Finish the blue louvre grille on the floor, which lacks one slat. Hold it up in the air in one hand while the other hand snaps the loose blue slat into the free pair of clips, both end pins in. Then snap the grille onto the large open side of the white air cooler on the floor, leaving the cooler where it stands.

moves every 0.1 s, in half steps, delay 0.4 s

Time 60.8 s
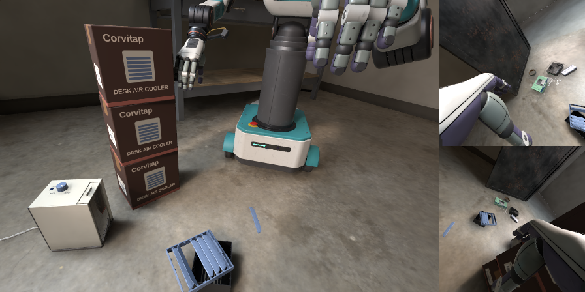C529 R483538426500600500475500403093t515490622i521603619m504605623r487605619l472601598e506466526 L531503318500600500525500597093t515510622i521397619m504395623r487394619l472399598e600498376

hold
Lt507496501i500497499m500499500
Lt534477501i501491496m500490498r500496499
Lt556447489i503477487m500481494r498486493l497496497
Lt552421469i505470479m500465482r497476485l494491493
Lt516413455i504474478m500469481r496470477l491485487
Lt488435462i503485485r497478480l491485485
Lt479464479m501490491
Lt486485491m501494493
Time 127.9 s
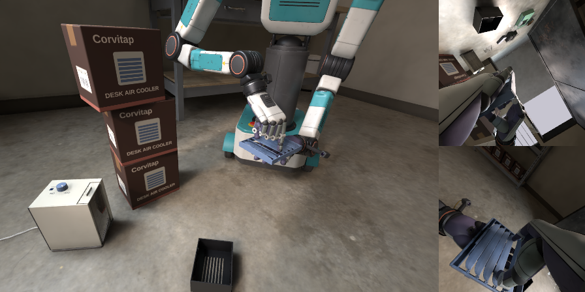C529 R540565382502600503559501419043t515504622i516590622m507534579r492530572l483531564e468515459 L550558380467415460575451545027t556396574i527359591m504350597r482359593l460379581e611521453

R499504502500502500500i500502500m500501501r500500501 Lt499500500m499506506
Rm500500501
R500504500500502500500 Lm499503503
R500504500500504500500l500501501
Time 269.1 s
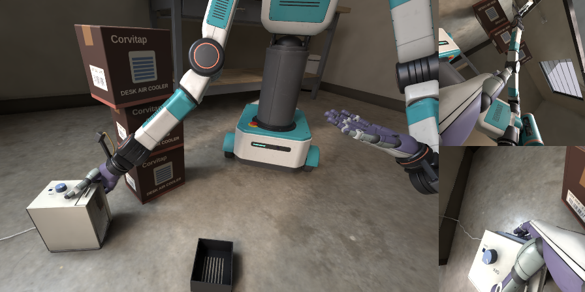C529 R403607364436537432464564568093t515484619i521608616m504610619r487611617l472606595e493518407 L588528357465407504578468446027t556396574i527359592m505350597r483358592l460379580e646517406

hold
hold
Rt496503501
Rt495503501
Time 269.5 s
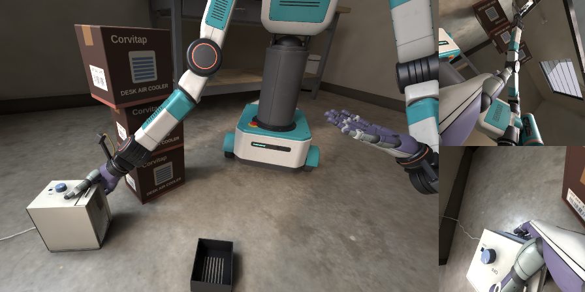C529 R404608363436537432464564568093t517483619i521609616m504610619r487611617l472606595e491518408 L588528357465407504578468446027t556396574i527359592m505350597r483358592l460379580e646517406

hold
Rt495504501
Rt494504501
Rt497501500i500498501m500498502r500498501l500499501
R501502498t498510503i500492503m500499501r500494503l500495503
Rt499525504i500486504m500495501r500493503
Rt499539504i500481504m500491501r500491503
Rt499542503i499483503m500491501r500491503
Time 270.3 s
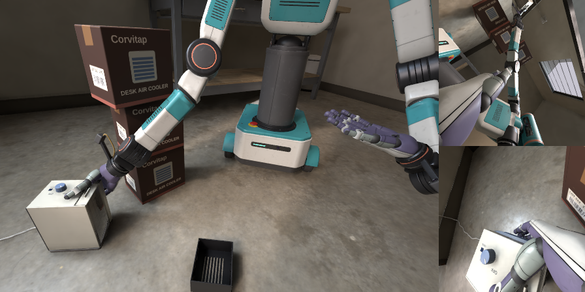C529 R403608364436537432464564568093t517483619i521609616m504610619r487611617l472606595e491518408 L588528357465407504578468446027t556396574i527359592m505350597r483358592l460379580e646517406

R502504501t499558496i499477502m500487501r500488504
Rt495547499i500482502m500492501r500490503
R501506498t491546498i500481502m500492501r501490503
Rt487537499i501485502m500495501
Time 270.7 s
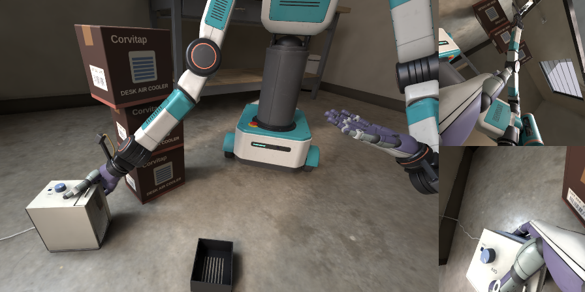C529 R403608363436536432464564568093t521488620i521597620m504605621r488609618l472601598e491518408 L588528357465407504578468446027t556396574i527359592m505350597r483358592l460379580e646517406

Rt489496500i501510498m500504502r500498501l500499501
Rt487496500i501512497
Rt485497500i501513496m500505502
Rt483501500i500504498m500501500l500501500
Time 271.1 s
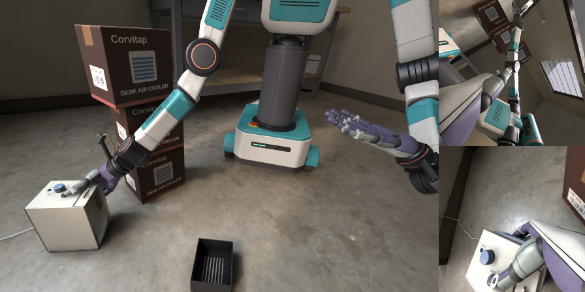C529 R403608364436536432464564568090t526493622i520594621m504601621r488606619l472601598e490518408 L588528357465407504578468446027t556396574i527359592m505350597r483358592l460379580e646517406

Rt482503500i500499501m500499500r499498501
Rt482505500i500497501
Rt482506500i500498501
Rt482508500r500499500
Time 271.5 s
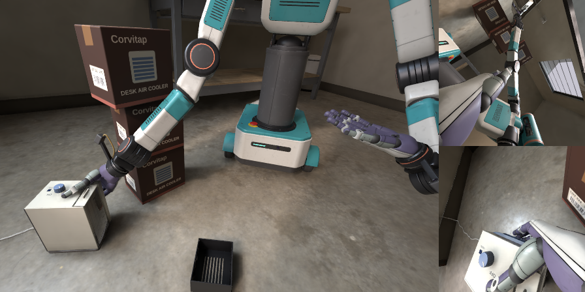C529 R403608364436536432465564568093t523486621i521606618m504606623r488606619l472600599e490518408 L588528357465407504578468446027t556396574i527359592m505350597r483358592l460379580e646518406

Rt481509500r500500499
Rt481510500r501499500
R510506495t480511500r501498500
R511510496t480511500
Rt479512500
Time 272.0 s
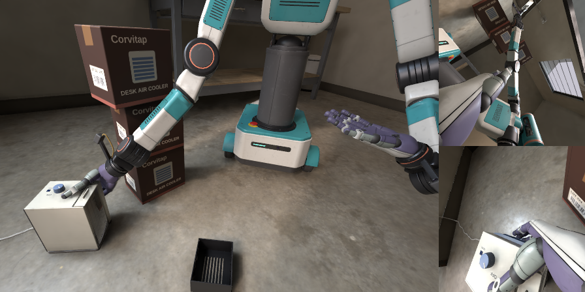C529 R402608364436536433465565568093t520485621i521604619m504605623r487605620l472601598e489518408 L588528357465407504578468446027t556396574i527359592m505350597r483358592l460379580e646517406

R510512498t479513499r500497501
R511514496t478514499
R511514496t477515499
Rt476516499
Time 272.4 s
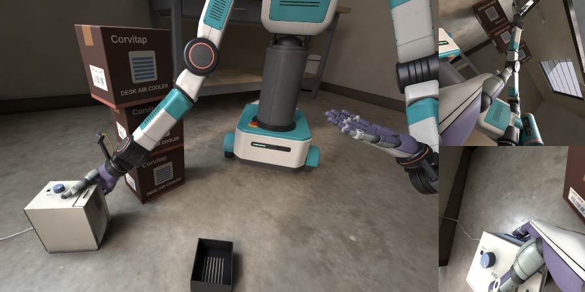C529 R402608364436535432465565567093t519486621i521603619m504605623r488606619l472601598e489518409 L588528357465407504578468446027t556396574i527359592m505350597r483358592l460379580e646517406

Rt475518499r499497502
Rt474519499
R511512499t474520499
Rt473521498
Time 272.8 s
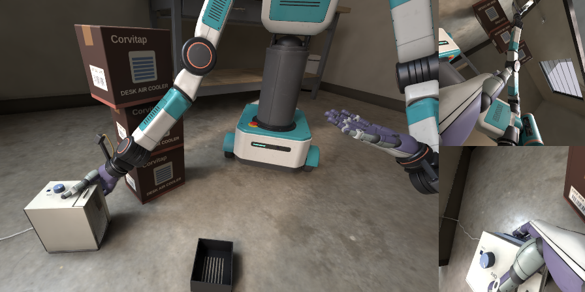C529 R402608363436535432465566567093t520486621i521603619m504605623r488606619l472601598e487517410 L588528357465407504578468446027t556396574i527359592m505350597r483358592l460379580e646517406

Rt472521498r499496501
hold
Rt471521498r498496501
hold
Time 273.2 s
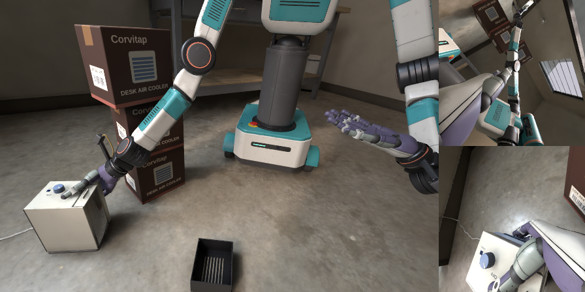C529 R402608363436535432465566566093t520486621i521603619m504605623r488606619l472601598e486517410 L588528357465407505578468446027t556396574i527359592m505350597r483358592l460379580e646517406

R513514501
R513516501506500500500r499495501
hold
R514516499504498498500t472522498r499495502
Rr499495502
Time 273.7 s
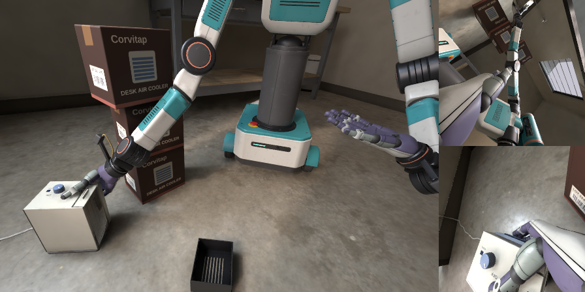C529 R402608363436534431465566566093t519486621i521603619m504605623r487606619l472601598e486517410 L588528357465406505578468446027t556396574i527359592m505350597r483358592l460379580e646517406

R514516499504498498500
hold
R514516499503498500500r498493503
R516516500
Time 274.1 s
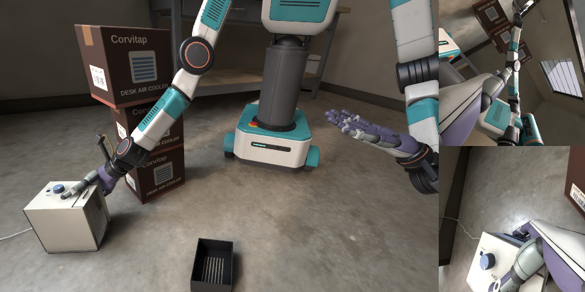C529 R402608363436533431465567565093t518485621i521603619m504605623r488607619l472601598e485517410 L588528357465406505578468446027t556396574i527359592m505350597r483358592l460379580e646517406

R516516500r497491503
Rm499499499r497493503
hold
Rr497491503
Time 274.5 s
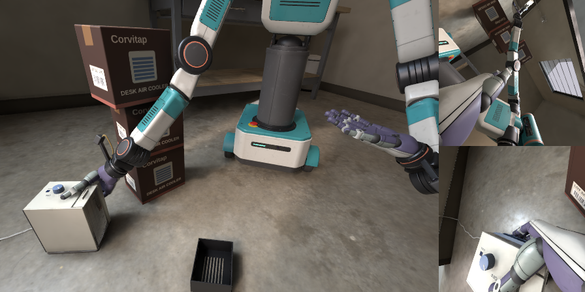C529 R402609363436532430465569564093t518485620i521603619m505605623r488608618l472601598e483517410 L588527357465406505578468446027t556396574i527359592m505350597r483358592l460379580e646517406

Rm499499500r497490503
Rt472524499r497489503
Rm499499501
hold
Rt490510502m500497501r499497501l500498501
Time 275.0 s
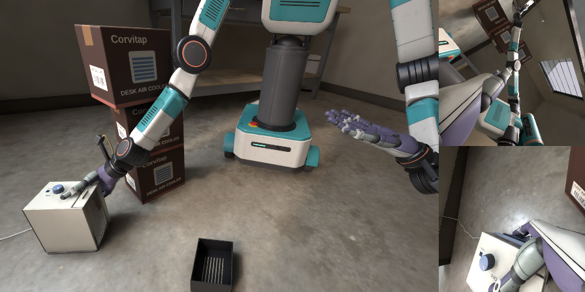C529 R402609363436532431465569564093t518484620i521603619m504605622r488608619l472601598e482516410 L588527357465406505578468446027t556396574i527359592m505350597r483358592l460379580e646517406

Rt496520504i500493502m501494501l500496502
Rt498540503i499484504m501488501r499496502l500496502
Rt498561497i499474504m500482501r499493502
Rt497564495i499476502m499482501r499491503l499502499
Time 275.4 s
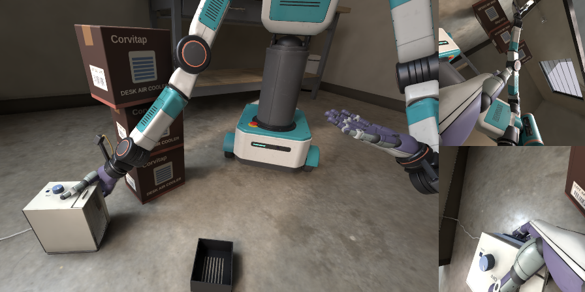C529 R401609363436532431465568564093t518484620i521603619m503605623r488607619l472601598e482516410 L588527357465406505578468446027t556396574i527359592m505350597r483358592l460379580e646517406

Rt489508501i501512497m499501500r498496500l499500500
Rt487506501i501516496r498496500
Rt482507500i501517495m498502499r497496500l500501500
Rt480509501i500506498m498500500r497495501l500501500
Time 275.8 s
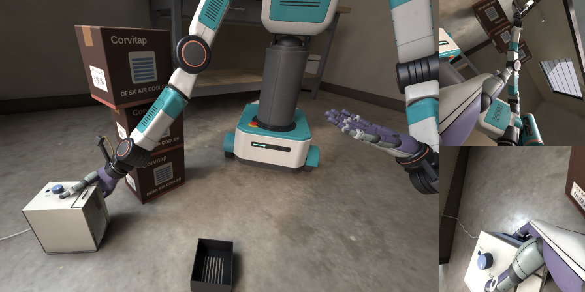C529 R402609363437533430464567565093t527488621i520590623m505601623r489606619l473598600e482516410 L588527357465406505578468446027t556396574i527359592m505350597r483358592l460379580e646517406

Rt478511500i500499500
Rt480511501i500496502r498494502
Rt478513500
Rt476514500r498493503
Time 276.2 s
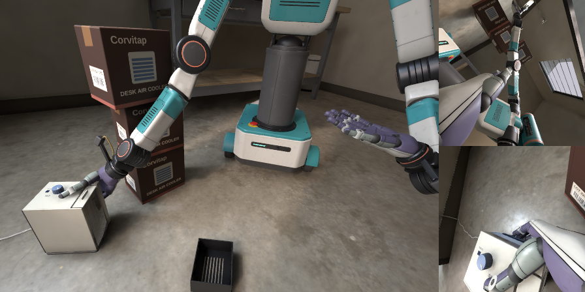C529 R402609363436533431465567565093t528487621i521605618m504604622r488606618l472600599e482516410 L588527357465407505578468446027t556396574i527359592m505350597r483358592l460379580e646517406

Rt474515500m500498500r498492503
Rt473516499
Rt471517499r499491503
Rt470518499r499490503
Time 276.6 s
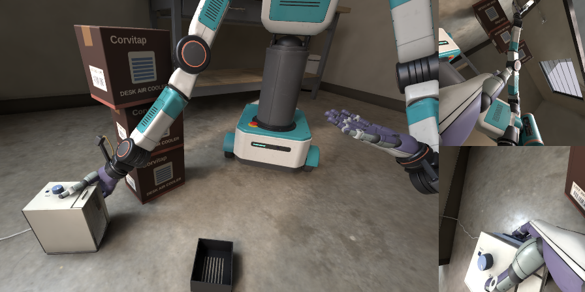C529 R402609363436533431465567565093t526487621i521602620m503604623r487606618l472600599e482516410 L588527357465407505578468446027t556396574i527359592m505350597r483358592l460379580e646517406

Rt470519498m501498501
Rt485510502i500498501m501497501r500495502l500498501
Rt491528503i499488503m501492501r501494502l500496502
Rt494550500i499477504m500485501r501492502
Rt495568491i499470502m500480500r500490503l500497502
Rt494561494i500480500m500483500r500491503l500502499
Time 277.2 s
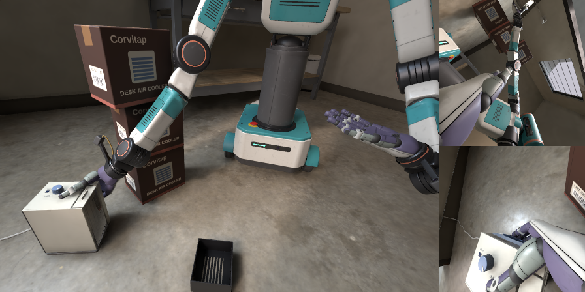C529 R402609363435533431465568565093t524487621i521601620m503603623r487606619l472600599e482516410 L588527357465407505578468446027t556396574i527359592m505350597r483358592l460379580e646517406

Rt489507501i501514497m499501500r499497500l500502499
Rt487506500i501517496r499498500
Rt483507500i501518495m498502499r498498500
Rt481510500i500505498r498494501
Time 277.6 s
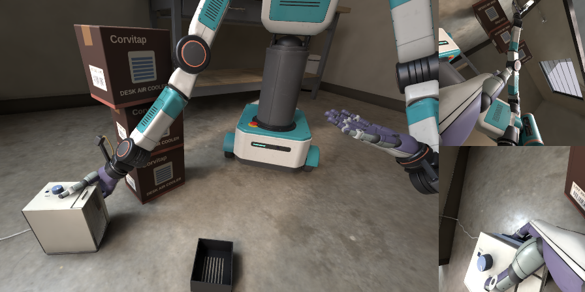C529 R402609363436533431465567565090t528488621i521588623m505599623r488605619l472597601e482516410 L588527357465407505578468446027t556396574i527359592m505350597r483358592l460379580e646517406

Rt479511501i500498501r499493501
Rt479512500r499492501
Rt477513500i500497501m500499501r499492501
Rt476514500r499491502
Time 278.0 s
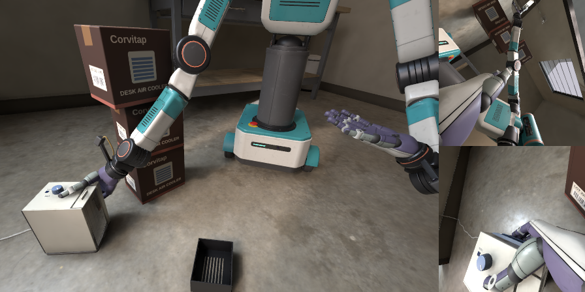C529 R402609363436533431464567565093t529489621i521603619m504601623r488605619l472599600e482516410 L588527357465407505578468446027t556396574i527359592m505350597r483358592l460379580e646517406

Rt474515499
Rt472517499m500498500r499490503
Rt471518498
Rt471519498r500489503
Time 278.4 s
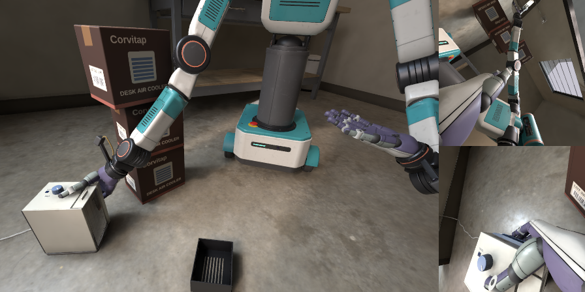C529 R402609363436533431465567565093t528489621i521601620m503602622r488604618l472599600e482516410 L588527357465407505578468446027t556396574i527359592m505350597r483358592l460379580e646517406

Rt471520498m501498501r500488503
Rt470521498
Rt470522498r500487503
Rt470523497m500498500
Rt470524497r501486503
Rt470525497m500498500r501485504
hold
Rt469526496r501484504
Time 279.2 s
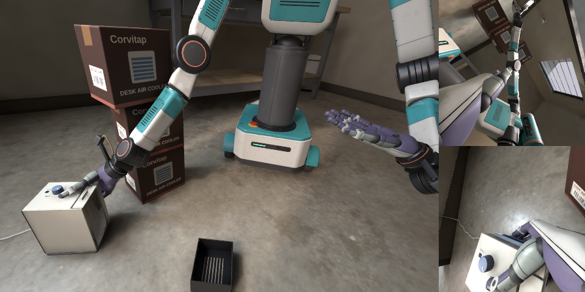C529 R401609363436532431465568564093t525489621i521600620m504601623r487604618l472599600e482516410 L588527357465407505578468446027t556396574i527359592m505350597r483358592l460379580e646517406

Rm500498500
Rr501483503
Rm500498500
Rt470526496r501482503
Rr501482503
Rr501481503
hold
Rr501480503
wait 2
Rt470527497r501479502
hold
Rm499499500
hold
Rm500500501
Rr499480503
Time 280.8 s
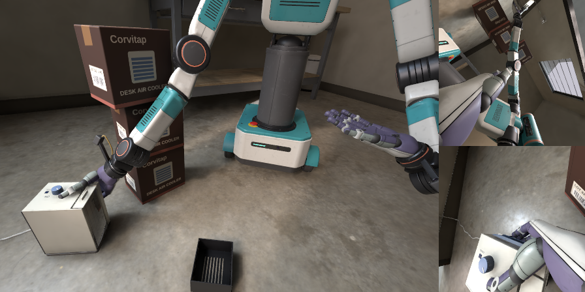C529 R401609363436533431465568564093t524489621i521600620m504600623r488602619l472599600e482516410 L588527357465407505578468446027t556396574i527359592m505350597r483358592l460379580e646517406

hold
Rm500501500
hold
Rt471528497
Rm500500499
hold
Rr499480503
hold
hold
hold
hold
Rt472529497
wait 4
Rt472529496r500480503
Rt472530496
hold
Rt471528496i500503499m500503500r499481504l500502499
R518514500t471526497m500504500r499483505
R517510502507498498500t471527497m500503500r499482505
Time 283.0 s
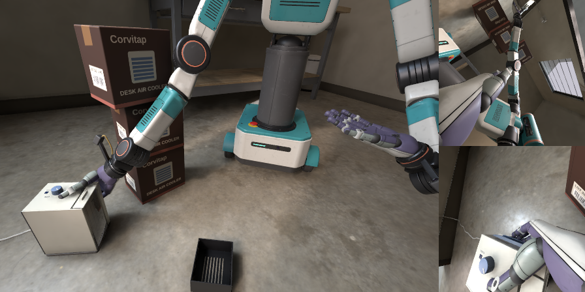C529 R401609363436532431465568564093t523489621i521600620m504601623r488602619l472599600e482516410 L588527357465406505578468446027t556396574i527359592m505350597r483358592l460379580e646517406

R517508502t470523497i500504498m500504499r499486504l499503498
R517506502507498501500t471524497i500502499m500501500r500485504l499502499
R516504503507498501500t471521496i500504498m500504499r501488503l500503498
R517504505t471518496m500504499r501490502l500503498
R517502505507496501500t472516496i500503499r501493501
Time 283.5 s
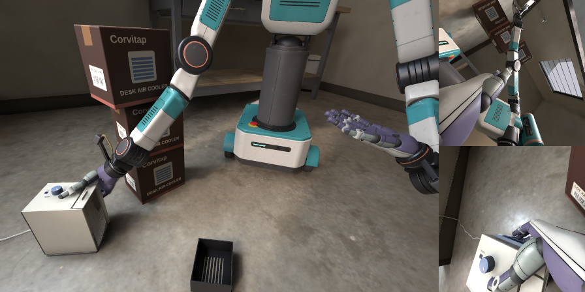C529 R401608363436533431465568565093t522490622i521602619m504604623r487602621l472601599e484517410 L588527357465407505578468446027t556396574i527359592m505350597r483358592l460379580e646517406

R516504506508496499500t473514495r501494501
R515506508507498501500t475512495r501494500
Rt476510495r501497500
Rt477508495r500501499
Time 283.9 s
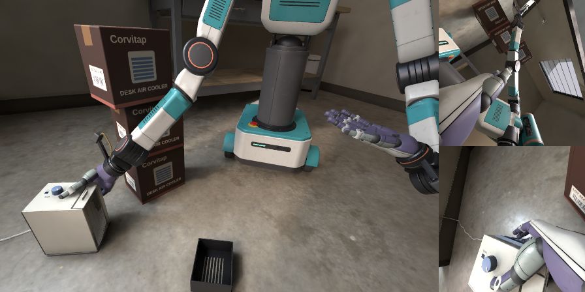C529 R401607363435534432465566566093t518493622i521606617m504608622r487601621l472604597e489517408 L588527357465407505578468446027t556396574i527359592m505350597r483358592l460379580e646517406

Rt478507496r500506498
Rt479506496r500508497
Rt479505496r500508497
Rt480504496r500506498
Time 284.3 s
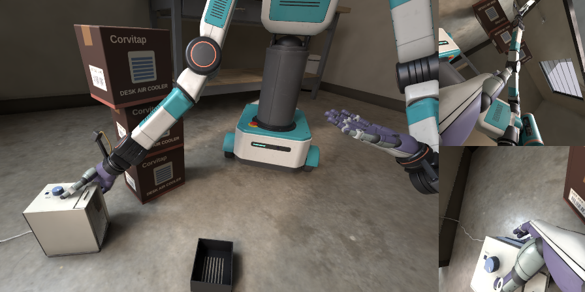C529 R402606363435536433466565568093t513493621i522608617m504609621r488598621l472605596e492517406 L588527357465407505578468446027t556396574i527359592m505350597r483358592l460379580e646517406

Rt481504497
Rt482503497
Rr500501500
Rt483503498
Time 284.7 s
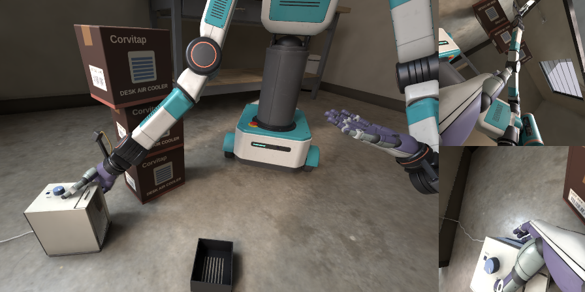C529 R402606363435536433466565568093t512491620i522608617m504609621r488606618l472605596e492517406 L588527357465407504578468446027t556396574i527359592m505350597r483358592l460379580e646517406

Rt484503498
Rt485503498
hold
Rt486504499
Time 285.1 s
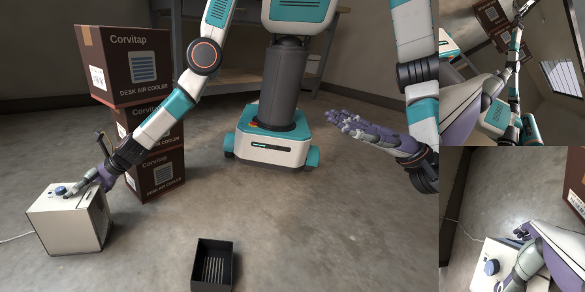C529 R402606364435536433465565568093t511488619i522608617m504609621r488609617l472605596e492518406 L588527357465407504578468446027t556396574i527359592m505350597r483358592l460379580e646517406

Rt487504499
R508504499t488502499i500501499m500502499r500501499l500502499
R508500499t487498497i500505497m500505497r500505497l500505496
R509496502t489499498i500501499m500501499r500501499l500501499
R507494501t490498497i500503498m500503498r500503498l500503498
R504492501503500500500t495501499i499500500m500500499r499500500l500499500
R503492503506500500500t498497497i500504497m500504497r500504498l500503497
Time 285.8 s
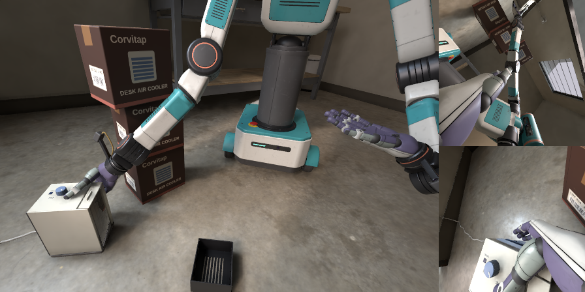C529 R403606364436536433465565568093t511486619i522608617m504610621r488610617l472606595e493518406 L588527357465407504578468446027t556396574i527359592m505350597r483358592l460379580e646517406

R502490504507500498500t500492496i500506495m500506495r500507496l500506495
R500490500510500495500t502489494i500509493m500509493r500508494l499509492
R501492496512498492500t509490494i500509494m500508494r500507494l498508493
R505496491515496489500t510493495r500505495
